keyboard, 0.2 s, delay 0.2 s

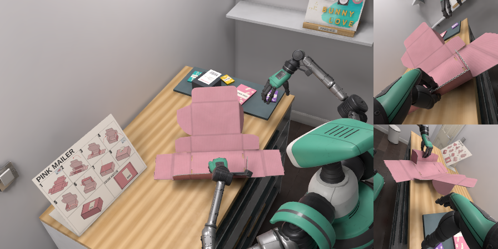R 332 1177 1390, -1 100 1, -91 0 -42, 96, tips 15 -12 123, 21 101 126, 4 106 125, -13 107 122, -27 102 103. L 44 1270 1017, -2 98 22, 4 22 -97, 0, tips 14 -39 124, 20 -52 124, 4 -53 125, -12 -53 122, -28 -52 110. Base. Camera 2173, -6 69 72, 100 8 0

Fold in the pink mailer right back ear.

R> x1 L> d11 w5 q6
